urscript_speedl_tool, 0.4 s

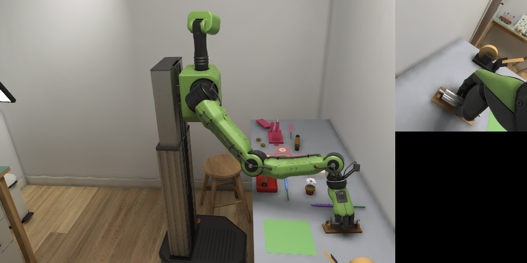R 477 825 907, 13 96 25, -1 25 -97, 19, tips 16 28 124, 23 63 125, 6 62 126, -10 41 61. Base. Camera 872, -3 43 90, 100 6 0

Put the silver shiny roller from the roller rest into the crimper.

speedl(in_tool([0.016, -0.034, -0.130, 0.01, -0.02, 0.01]), a=5)
rq_move(242)
set_thumb([0.000, 0.000, 0.000])
set_index([0.000, 0.000, 0.000])
set_middle([0.000, 0.000, 0.000])
set_ring([0.000, 0.003, -0.009])
set_base([0.000, 0.000, 0.000])
